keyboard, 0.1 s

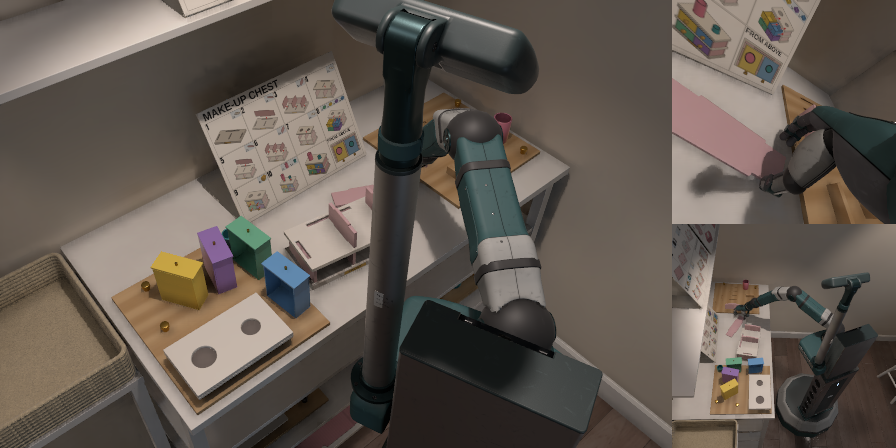R 179 1166 1267, 0 100 1, -13 -1 99, 61, tips 15 9 124, 21 85 125, 4 85 126. Base. Camera 1980, 0 73 69, 100 0 0

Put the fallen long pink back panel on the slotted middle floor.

> f5 s2 x1
